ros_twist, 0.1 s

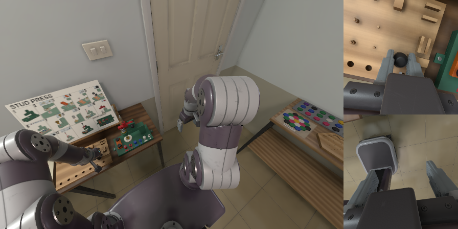R 276 -308 195, 0 0 -100, 0 -100 0, 94. L 460 226 30, 39 3 -92, 9 -100 0, 27. Base. Camera 7 -40 742, 54 -33 -77, -52 -86 0

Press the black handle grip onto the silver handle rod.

right_twist: {linear: {x: 0.004, y: 0.001, z: -0.001}, angular: {x: 0.00, y: 0.00, z: 0.00}}
right_gripper: {position: 0.094}
left_twist: {linear: {x: 0.001, y: 0.002, z: 0.080}, angular: {x: 0.00, y: 0.00, z: 0.00}}
left_gripper: {position: 0.018}
cmd_vel: {linear: {x: 0.000, y: 0.000}, angular: {z: 0.00}}
